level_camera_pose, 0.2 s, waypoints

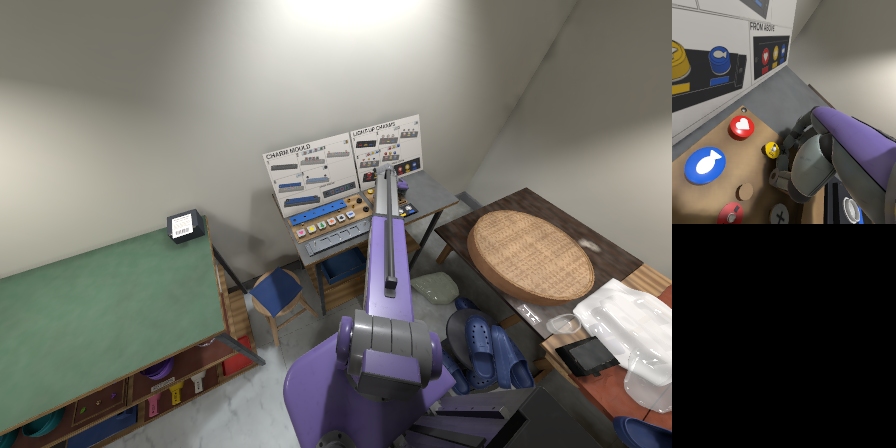R 313 812 874, 3 100 1, 88 -3 48, 0, tips 18 33 104, 19 61 104, 7 33 78, -8 29 70, -17 31 61. Base. Head -31 50. Camera 814, 0 77 64, 100 0 0
R578703469503600501588497548000t500500500i500500500m500500500r500500500l500500500 B500500500 E500500

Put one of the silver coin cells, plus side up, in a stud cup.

R578701468503600501588497548000t500502499i500498499m500500498r500500499
